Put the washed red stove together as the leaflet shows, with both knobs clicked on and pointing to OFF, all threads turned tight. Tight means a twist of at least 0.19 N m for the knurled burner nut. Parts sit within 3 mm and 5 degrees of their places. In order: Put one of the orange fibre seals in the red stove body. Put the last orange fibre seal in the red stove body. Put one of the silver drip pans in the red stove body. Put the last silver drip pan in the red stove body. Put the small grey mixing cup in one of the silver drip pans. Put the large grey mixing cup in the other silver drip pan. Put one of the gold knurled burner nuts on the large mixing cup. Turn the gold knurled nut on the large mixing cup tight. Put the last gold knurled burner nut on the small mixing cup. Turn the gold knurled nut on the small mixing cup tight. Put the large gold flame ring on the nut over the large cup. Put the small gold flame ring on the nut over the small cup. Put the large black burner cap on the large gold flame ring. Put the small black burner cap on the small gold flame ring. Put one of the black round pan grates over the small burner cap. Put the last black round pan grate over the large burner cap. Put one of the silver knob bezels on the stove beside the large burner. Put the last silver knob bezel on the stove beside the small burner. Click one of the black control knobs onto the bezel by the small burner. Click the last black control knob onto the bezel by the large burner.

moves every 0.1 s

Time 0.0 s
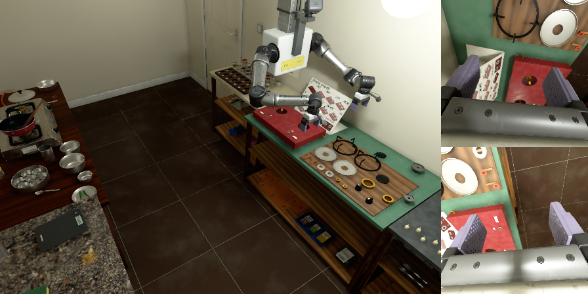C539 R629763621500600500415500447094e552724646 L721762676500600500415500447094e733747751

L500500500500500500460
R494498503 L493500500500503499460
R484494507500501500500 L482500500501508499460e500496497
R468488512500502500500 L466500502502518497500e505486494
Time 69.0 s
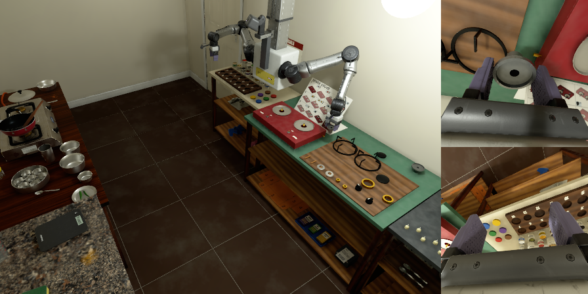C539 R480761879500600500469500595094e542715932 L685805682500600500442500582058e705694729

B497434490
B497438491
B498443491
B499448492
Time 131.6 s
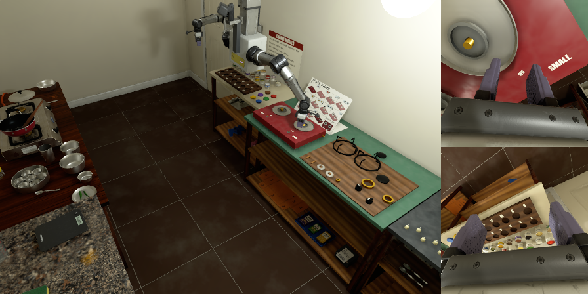C539 R443761962500600500478500598094e512715999 L641817705500600500455500411041e594709725

B497565489
B496568488
B496571488
B495573488
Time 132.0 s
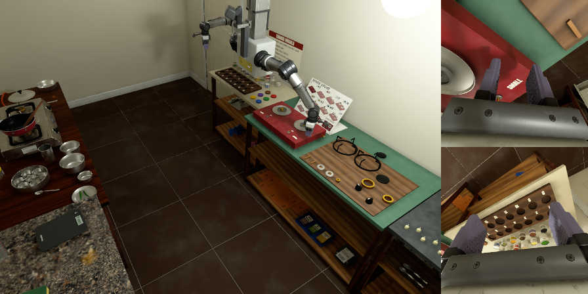C539 R460761942500600500481500598094e531715984 L651817679500600500452500412041e605709700

B494574488
B494574488
B494573488
B493572488
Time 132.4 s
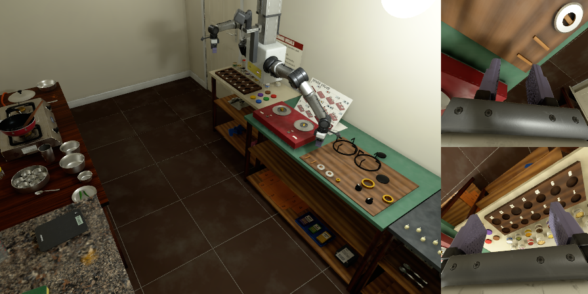C539 R480761919500600500485500599094e553715959 L661817649500600500449500414041e616709672

B492570488
B491567489
B492563490
B492558490
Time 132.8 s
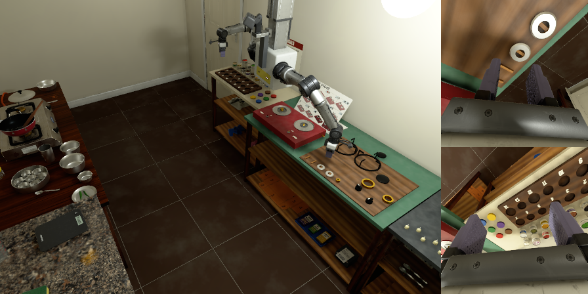C539 R499761898500600500488500599094e572715935 L671816622500600500446500416041e626709647

B492553491
B493547492
B494541493
B494534494
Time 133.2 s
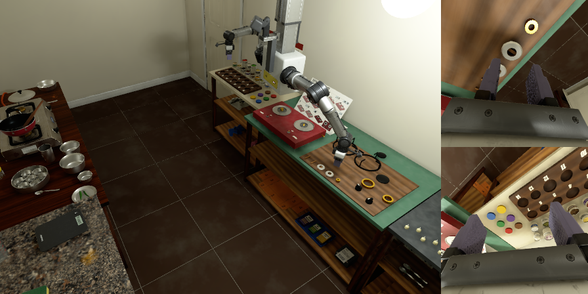C539 R513761882500600500491500600094e587715918 L678816601500600500444500417041e633709629

B495527496
B497519497
L499501501 B498512498
hold
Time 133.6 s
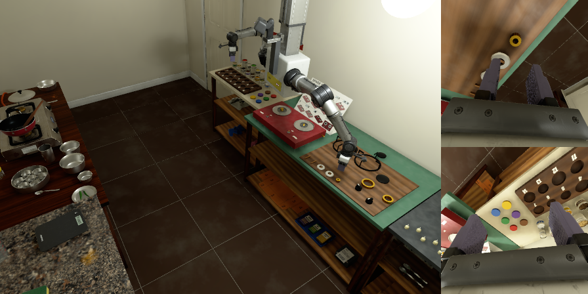C539 R520761874500600500492500600094e593715911 L681816591500600500443500418041e637709621

hold
hold
hold
hold
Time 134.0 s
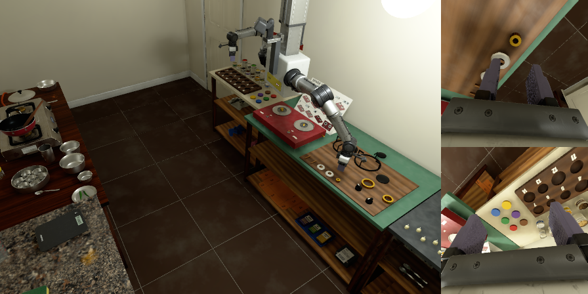C539 R520761874500600500492500600094e593715911 L681817591500600500443500418041e637709621

hold
hold
L500502500
L500509500
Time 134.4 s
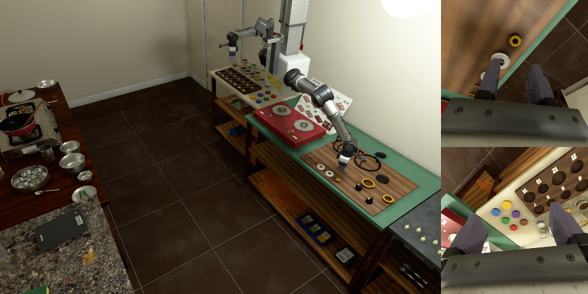C539 R520761874500600500492500600094e593715911 L681817591500600500443500418041e637709621

L500517500
L500526500
L500532499
L500534499
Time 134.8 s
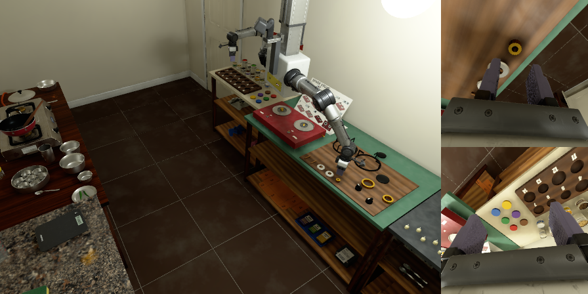C539 R520761874500600500492500600094e593715911 L681825591500600500443500418041e641716620

L500533499
L500530500
L501526500
L500518500
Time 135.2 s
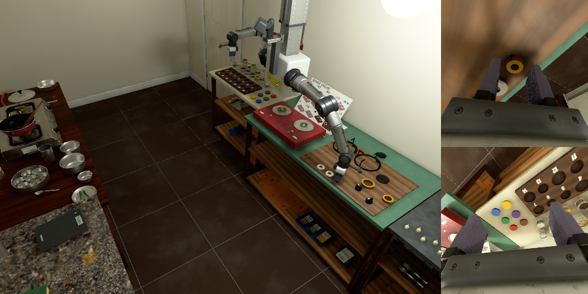C539 R520761874500600500492500600094e593715911 L681840591500600500443500418041e647725619

L500511500
L499505499
L500502499
hold
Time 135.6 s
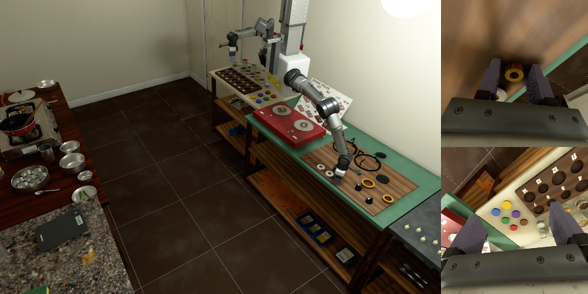C539 R520761874500600500492500600094e593715911 L681843590500600500443500418041e649728619

hold
L500500500500500500480
hold
hold
hold
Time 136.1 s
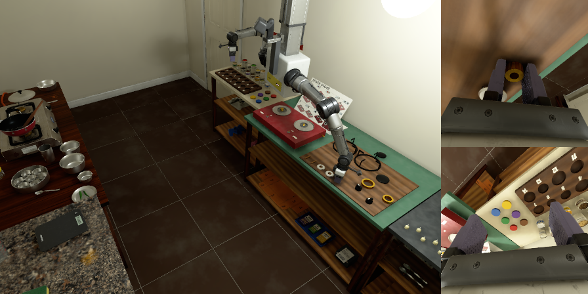C539 R520761874500600500492500600094e593715911 L681843590500600500443500418027e649728619

hold
hold
L500495501
L500486501500500500495
L499480504500494500500
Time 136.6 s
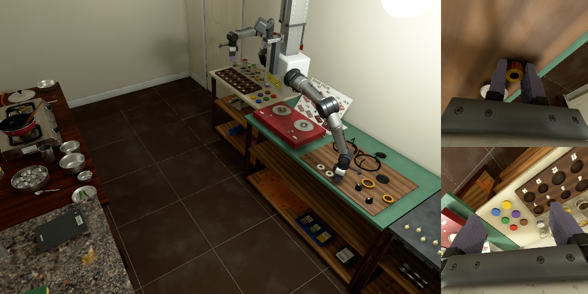C539 R520761874500600500492500600094e593715911 L681840591500600500443500418024e647726619

L498479511500483500500
L498482517500472499500
L497485519500465499500
L497488518500462500500
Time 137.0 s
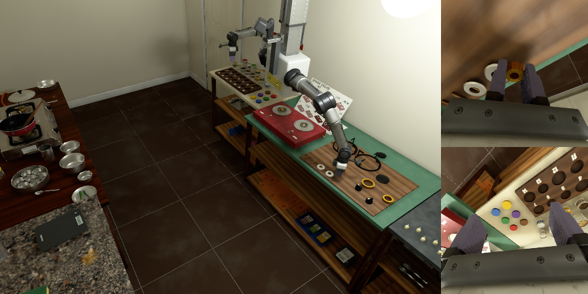C539 R520761874500600500492500600094e593715911 L680833597501600500475500403024e641718619

L498490516500462500500
L499492515501462500500
L498493515501462500500
L498494515500462500500
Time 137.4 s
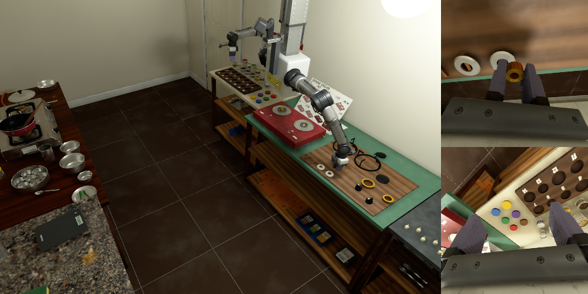C539 R520761874500600500492500600094e593715911 L680829603500600500531500405024e637715619

L498494514500462500500
L498494513500462500500
L498494513500461500500
L499494513500461500500
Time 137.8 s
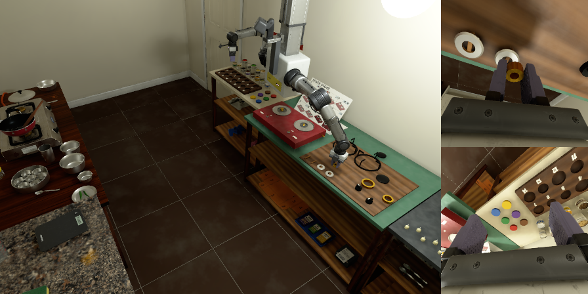C539 R520761874500600500492500600094e593715911 L679827608500600500572500430024e633713619

L499494513501462500500e500491502
L498494513501462500500e503489503
L498494513500462500500e499492502
L498494513500461499500
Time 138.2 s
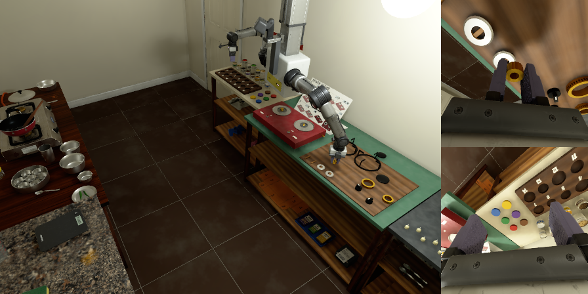C539 R520761874500600500492500600094e593715911 L678824614500600501599500486024e633710620

L498494513500461499500
L498494514500462500500
L499493514500462500500
L498493514500462500500
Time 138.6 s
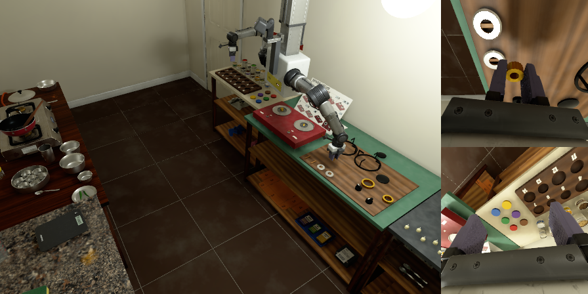C539 R520761874500600500492500600094e593715911 L677821620500600501591500541024e631708621

L497493514500461500500
L498493515500461500500
L498493517500462500500e494497501
L498493518500463500500
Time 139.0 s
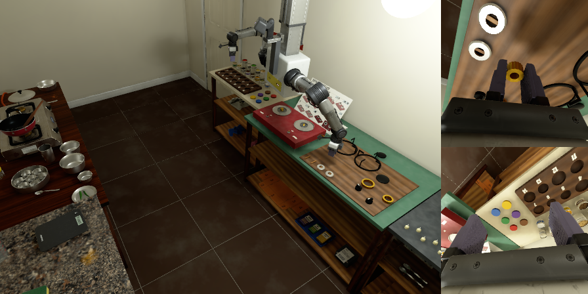C539 R520761874500600500492500600094e593715911 L676818627500600500555500583024e629706621

L497492518500463500500
L497492517501468500500
L498493515501477500500
L499495510500486500500
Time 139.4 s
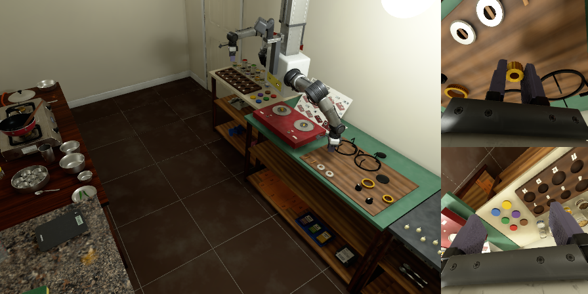C539 R520761874500600500492500600094e593715911 L675815634500600501513499599024e628703622

hold
hold
hold
B501497501
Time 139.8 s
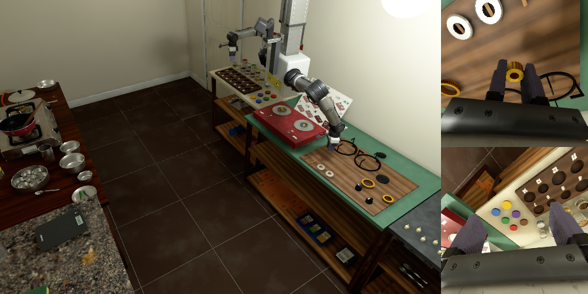C539 R520761874500600500492500600094e593715911 L675815635500600500508500600024e628702622

B502490503
B503480506
B505469508
B508458511
